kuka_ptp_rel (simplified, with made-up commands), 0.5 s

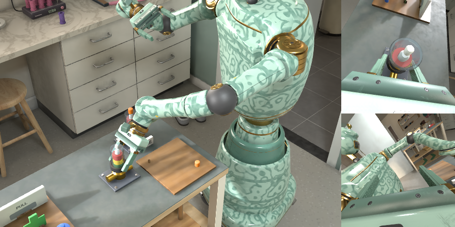R joints 47 44 -14 113 -70 97 -56, 386 -148 364, -33 94 -7, 87 28 -40, 110. L joints 99 22 -116 79 -154 73 80, 680 180 66, 62 23 -75, 35 -94 0, 59. Torso joints 260. Camera 939 1280 1141, -30 -73 -61, -92 38 -1

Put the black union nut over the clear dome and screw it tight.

R: PTP_REL {A1 -0.11, A2 0.05, A3 0.05, A4 -0.04, A5 0.03, A6 0.07, A7 -0.14}
L: PTP_REL {A1 1.60, A2 12.09, A3 -2.81, A4 2.77, A5 21.29, A6 -39.74, A7 -32.50}
L: GRIP(55.5)
